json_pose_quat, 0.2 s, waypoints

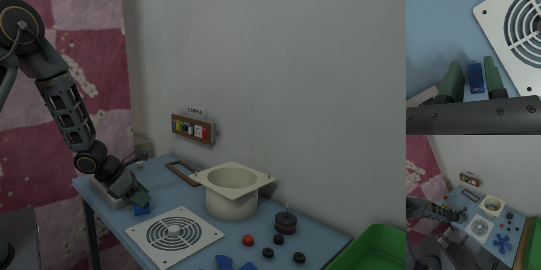R 448 90 853, 64 -17 -75, -24 -97 1, 31. Base. Camera 207 -607 1242, 52 81 -27, 84 -55 -1
{"arm": {"position": [0.448, 0.090, 0.853], "rotation": [0.047, 0.928, -0.114, 0.352], "gripper": 0.031}, "base": [0.000, 0.000, 0.000]}

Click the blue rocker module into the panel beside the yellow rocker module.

{"arm": {"position": [0.448, 0.090, 0.846], "gripper": 0.029}}
